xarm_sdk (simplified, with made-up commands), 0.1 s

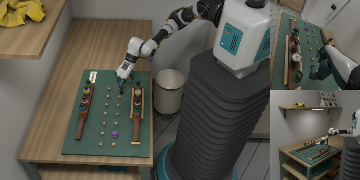R 351 -339 83, 0 0 -100, 95 33 0, 24, tips 17 20 107, 17 74 108, 6 44 74, -10 40 66, -22 39 60. Base. Camera 837 522 1048, -37 -60 -71, -85 53 0
arm.set_servo_cartesian([350.9, -338.9, 83.2, -180.0, -0.2, 109.0])
arm.set_gripper_position(212)
arm.move_thumb(16.6, 20.2, 106.8)
arm.move_index(16.6, 74.4, 107.6)
arm.move_middle(6.4, 43.7, 74.0)
arm.move_ring(-9.5, 39.8, 65.8)
arm.move_little(-21.7, 39.3, 59.6)
base.move(0.0, 0.0, 0.0)

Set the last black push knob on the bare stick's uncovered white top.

arm.set_servo_cartesian([366.0, -365.6, 55.2, -179.9, -0.3, 105.0])
arm.set_gripper_position(213)
arm.move_thumb(16.9, 19.8, 107.3)
arm.move_middle(5.7, 43.9, 73.9)
arm.move_ring(-9.6, 39.7, 65.8)
arm.move_little(-21.6, 39.3, 59.7)
